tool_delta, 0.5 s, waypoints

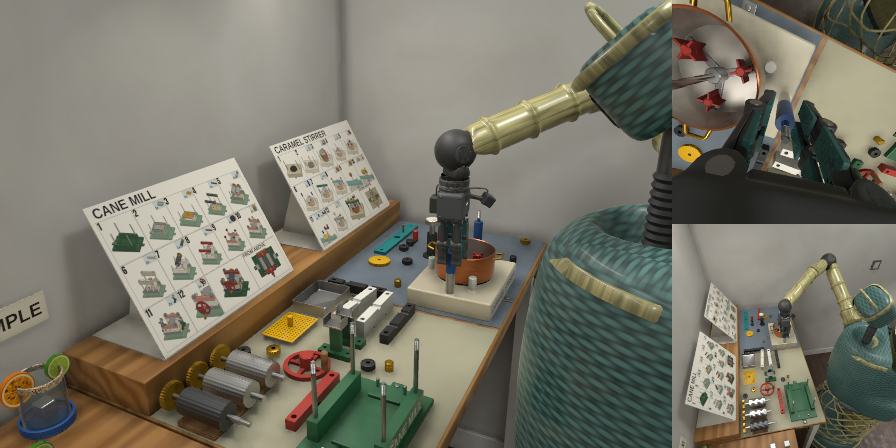R 242 492 1146, 1 100 -1, -40 -1 -92, 32. Base. Camera 632, -1 34 94, 100 3 0

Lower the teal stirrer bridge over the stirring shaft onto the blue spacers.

R492487429500500512520 B500500500
